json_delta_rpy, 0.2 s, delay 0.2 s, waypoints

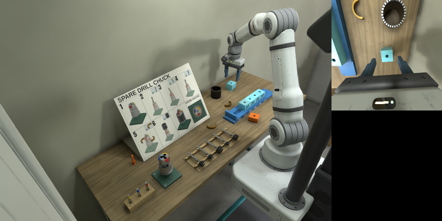R 515 -236 984, 1 0 -100, 99 12 1, 62. Base. Camera -199 753 1690, 65 -45 -61, -63 -77 -9

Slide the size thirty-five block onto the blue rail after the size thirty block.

{"arm": {"position": {"x": 0.5, "y": 0.0, "z": -2.2}}}
